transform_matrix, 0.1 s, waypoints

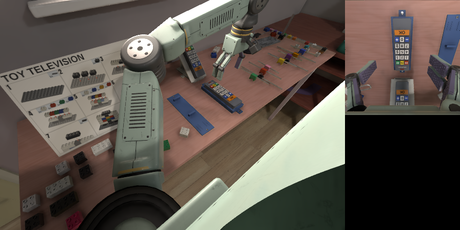R 506 -532 140, 0 0 -100, 2 100 0, 110. Base. Camera 218 -44 496, 51 -37 -78, -58 -81 0
matrix: -1.000 0.016 -0.001 0.506 0.016 1.000 -0.004 -0.532 0.001 -0.004 -1.000 0.140; gripper: 0.110
base: 0.000 0.000 0.000

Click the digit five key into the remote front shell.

done
